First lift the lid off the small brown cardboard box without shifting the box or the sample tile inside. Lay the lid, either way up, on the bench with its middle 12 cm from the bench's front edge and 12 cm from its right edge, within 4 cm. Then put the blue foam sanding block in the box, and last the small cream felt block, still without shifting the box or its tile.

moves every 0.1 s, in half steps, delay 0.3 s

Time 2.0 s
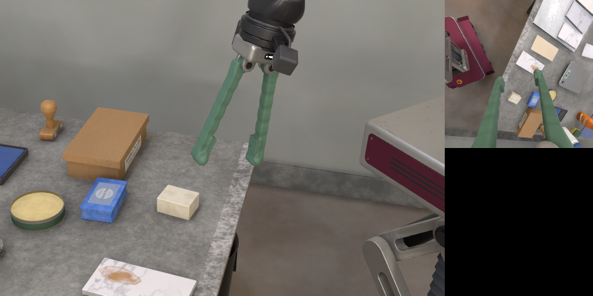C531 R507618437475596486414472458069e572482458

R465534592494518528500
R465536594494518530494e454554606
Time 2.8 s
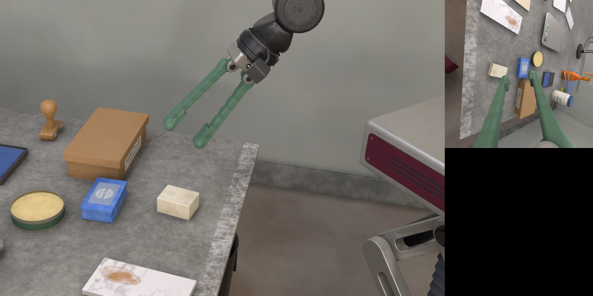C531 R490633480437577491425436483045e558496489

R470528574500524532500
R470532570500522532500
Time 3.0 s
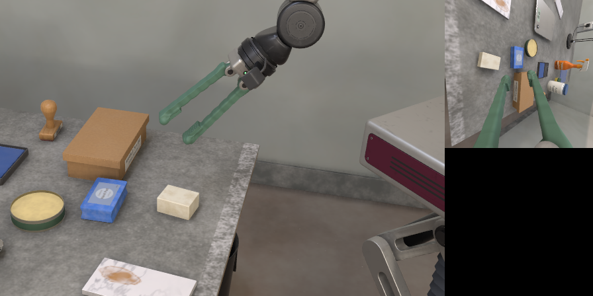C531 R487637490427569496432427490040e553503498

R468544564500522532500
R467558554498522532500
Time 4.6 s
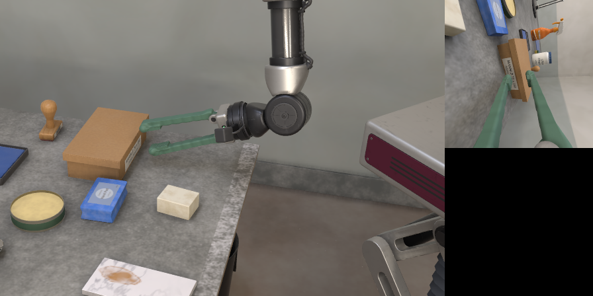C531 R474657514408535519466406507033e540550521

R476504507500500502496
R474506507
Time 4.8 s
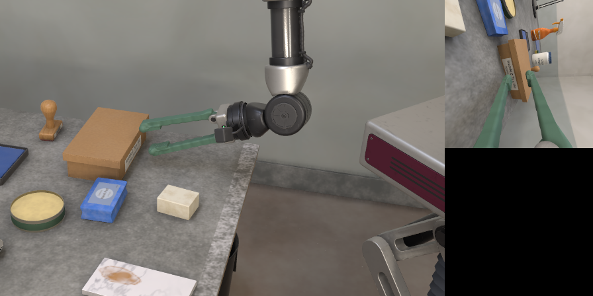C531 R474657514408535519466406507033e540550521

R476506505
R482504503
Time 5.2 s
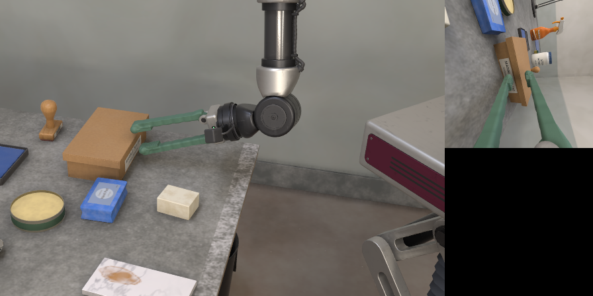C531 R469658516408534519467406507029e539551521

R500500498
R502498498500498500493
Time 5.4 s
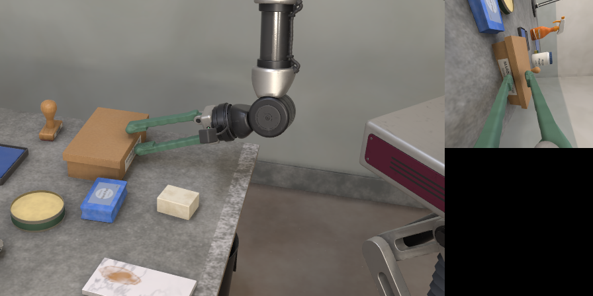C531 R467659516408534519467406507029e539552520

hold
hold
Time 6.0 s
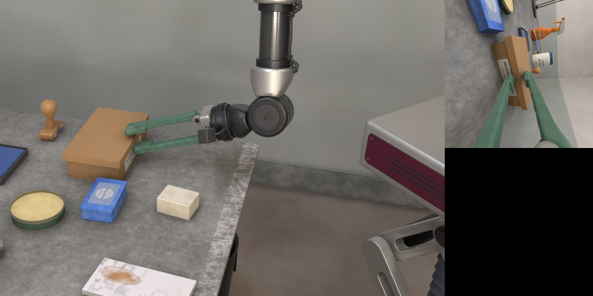C531 R467659516408534518467406507022e539552521

hold
R502496498500500502495
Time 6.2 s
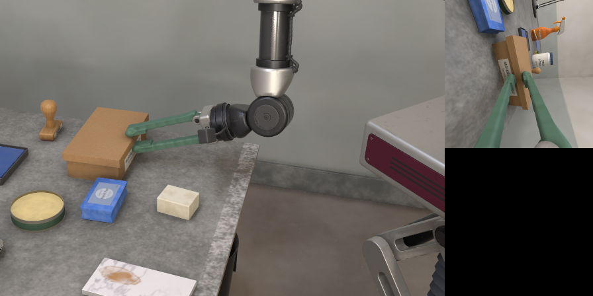C531 R467659516408534518466406507016e539552521

R502488496
R504478496
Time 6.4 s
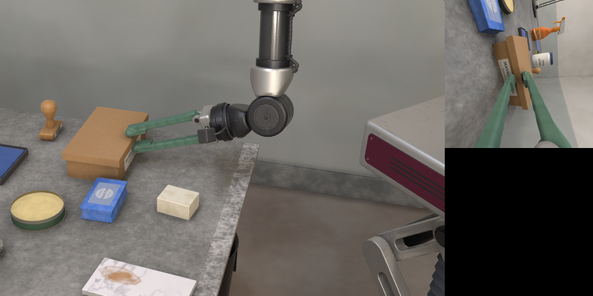C531 R467659516408534518466406507016e539552521

R504462496
R502448496e512458499
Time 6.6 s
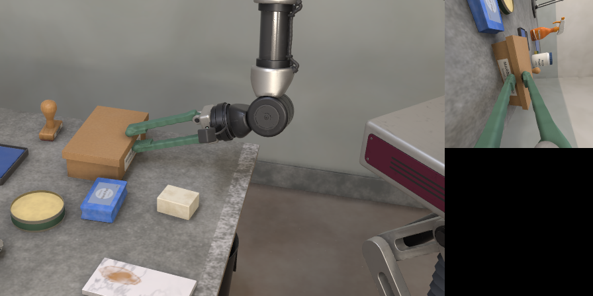C531 R467658516408534518467406507016e539552521

R500446496
R500454496
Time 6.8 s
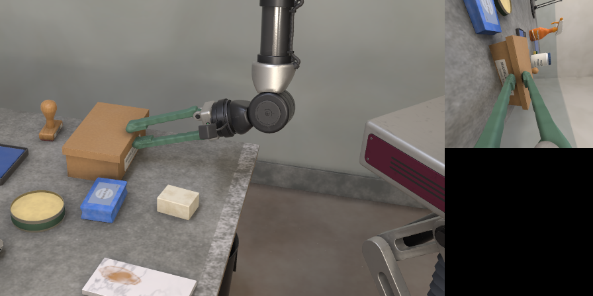C531 R467656516408534518467406507016e540550521

R502474498
hold
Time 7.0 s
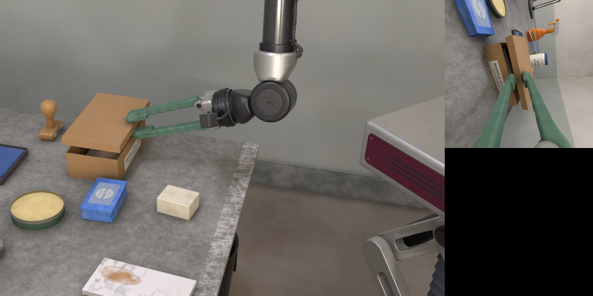C531 R467650516408534518467406507016e541544520

R500498498
hold
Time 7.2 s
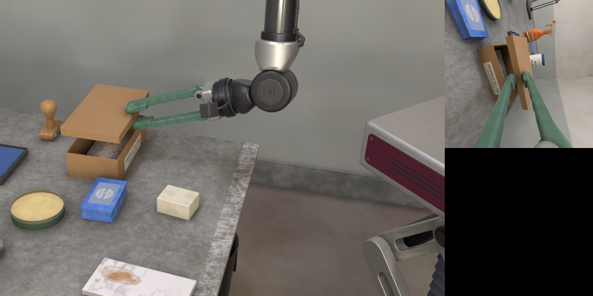C531 R467645516408534518467406507016e542539519

R506498496
R532498494
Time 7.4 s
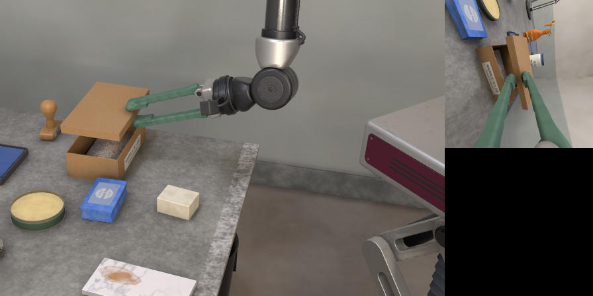C531 R467645516408534518467406507016e542538519

R563498489500502498500
R585498487
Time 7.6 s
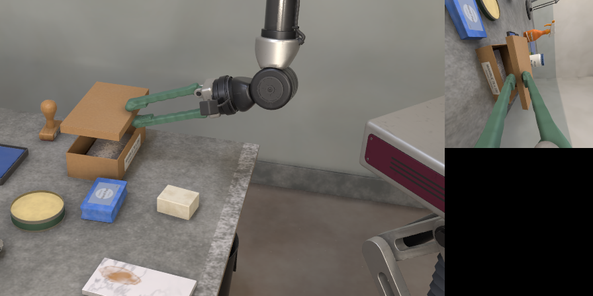C531 R467645516408534518467406507016e542538519

R593500487498500498500e518508529
R595502487498498498500
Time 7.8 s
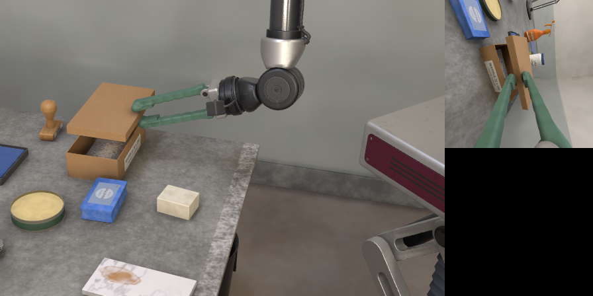C531 R472645516408534518467406507016e543538520

R595506485500500496500
R587522487498500494500
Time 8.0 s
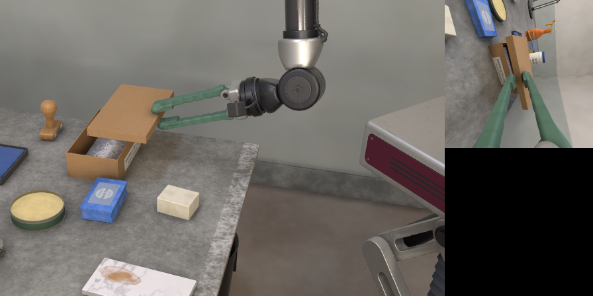C531 R481645514408535519466406507016e545538522

R571542488498500492500
R549562491499500488500e499548518
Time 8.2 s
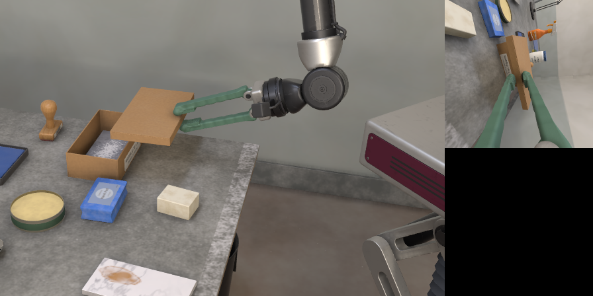C531 R492645513409537518464407508016e546538524

R526570493497502486500e494546508
R510558495e494536508
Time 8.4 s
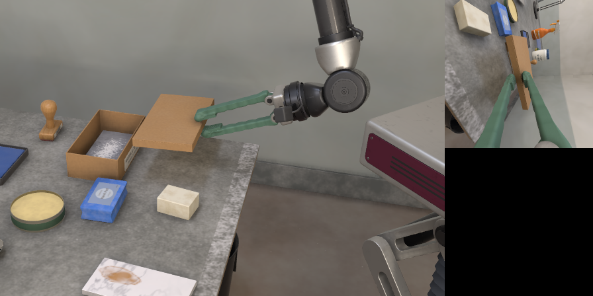C531 R501648512410539518461408508016e548541527

R506542498500500494500e496526504
R502522498
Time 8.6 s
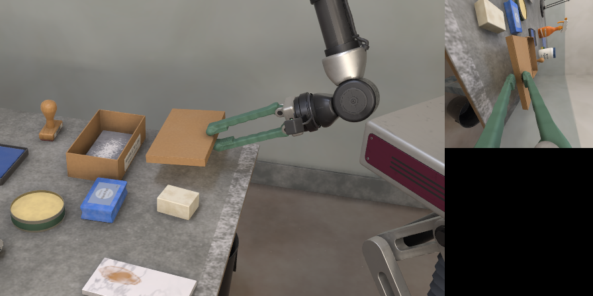C531 R505656512412544518457410509016e547548529

hold
hold
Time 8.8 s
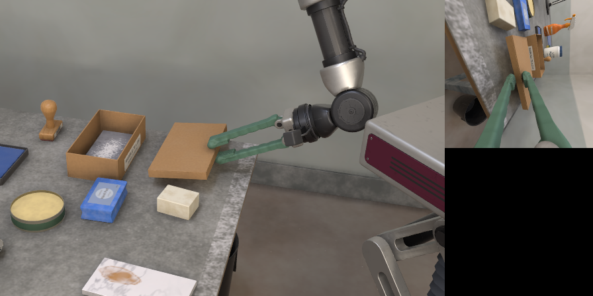C531 R506662511413546518455411510016e546553529

R502498498
hold
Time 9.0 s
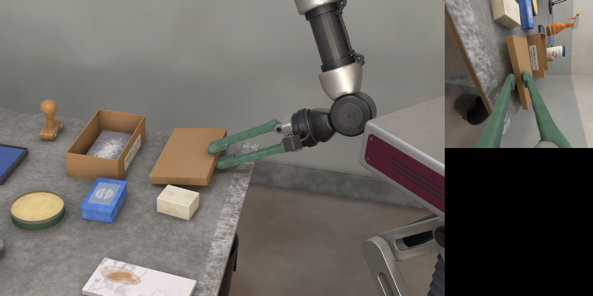C531 R506664511414547518454412509016e545555529

hold
R500496498498500498510
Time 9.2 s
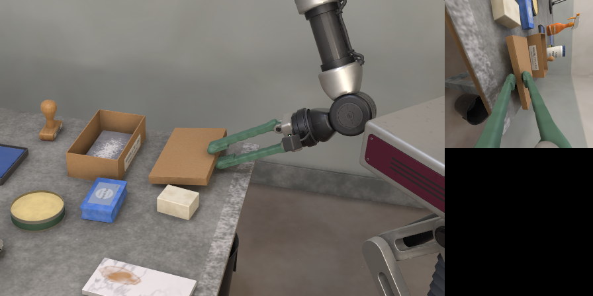C531 R506663511414547518454412509016e545555529

R498494498496500494508
R502498496497500486500
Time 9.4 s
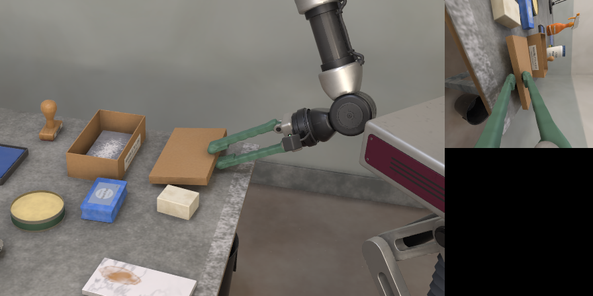C531 R506664512414547518454412509016e545555529

R506502494495500480500
R508502494495500476500
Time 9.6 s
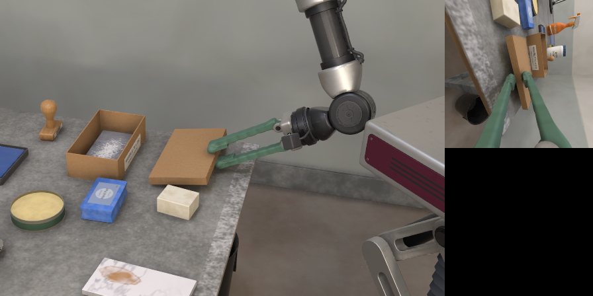C531 R505663512414548518453413510023e545554529

R510502495495500474500
R512500495494500472500
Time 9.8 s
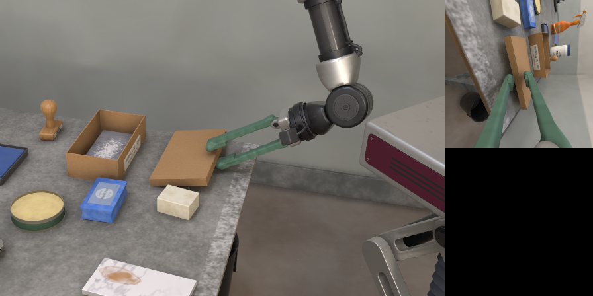C531 R506663512417554517447416511024e545550528

R514498495494500472500
R514490495493500474500
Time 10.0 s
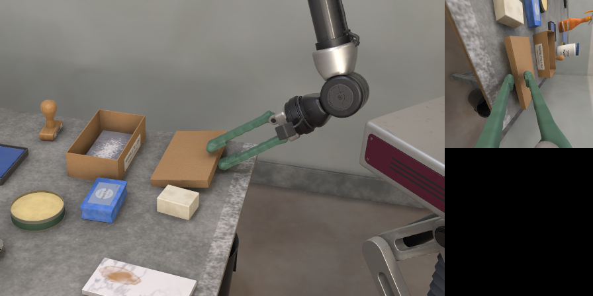C531 R506664511423561516440421513024e546543525

R512478495495498474500
R503452490503492478500
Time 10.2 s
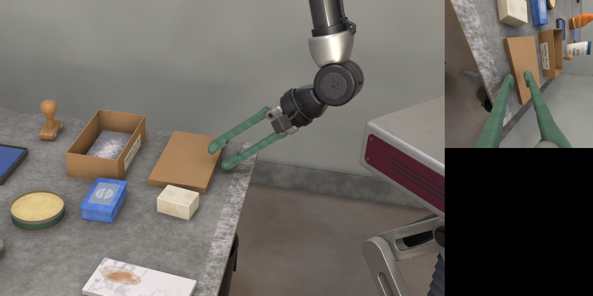C531 R508664511430570514432428515024e546536522

R487430485511486485507
R469434476517480487500e510424424
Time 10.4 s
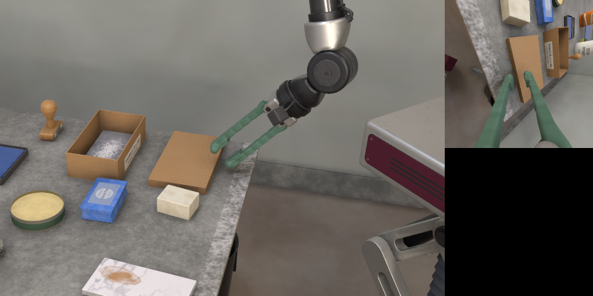C531 R509662511437576513425435516024e547529519

R454450467519476485513
R438472461519472483500
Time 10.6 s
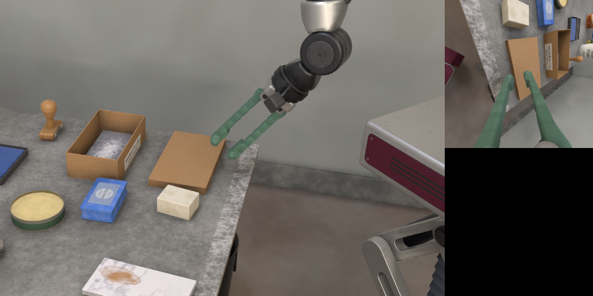C531 R509656510442580512420440511024e550519513

R436492458517470483509
R440500461515468485500
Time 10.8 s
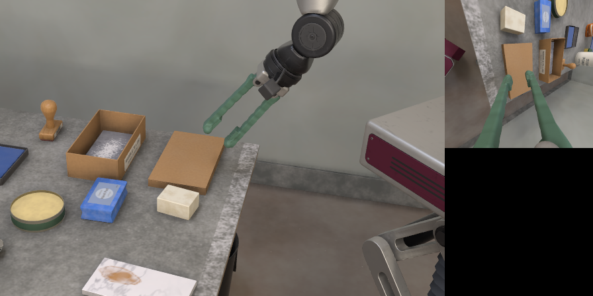C531 R505649507445582512417444501036e551509503

R448500463513470485507
R452500465511468485500
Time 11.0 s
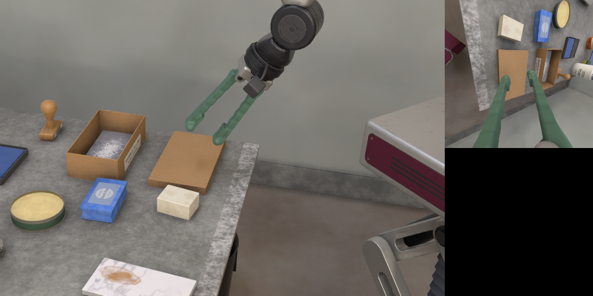C531 R498647503449585512414450488046e550505493

R454500467509468484507
R457502472509468484500
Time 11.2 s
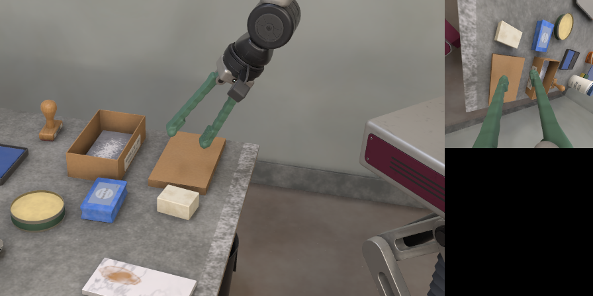C531 R491648499452587511414456475055e547504485

R459500472507466484506
R463500472507466486500
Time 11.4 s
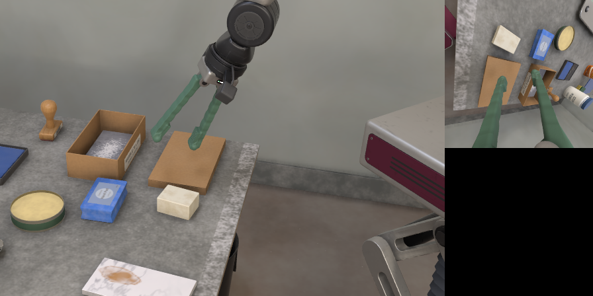C531 R486648496456590509415462463062e546505481

R465500474505466486506
R465502472505466484500
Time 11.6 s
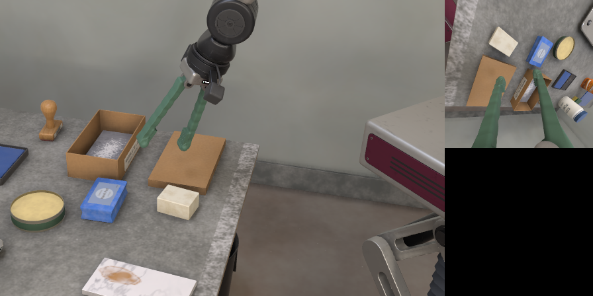C531 R481648493461592506419469451069e544506478

R467500476505466484505
R469502474505466484500
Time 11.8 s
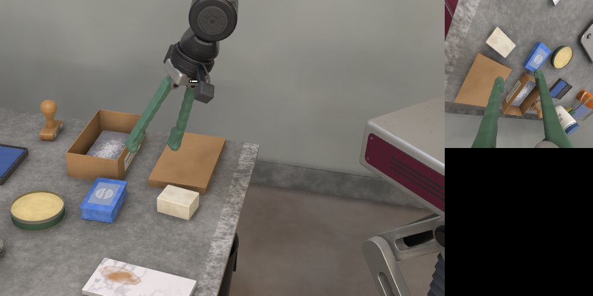C531 R477648490465594503424474440075e543507478

R471500476503468486505
R471500478503466484500
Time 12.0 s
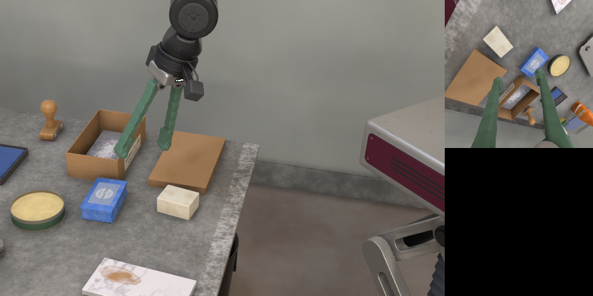C531 R473648487471596501431480431080e541509479

R471500478503466484505
R473500478503466486500
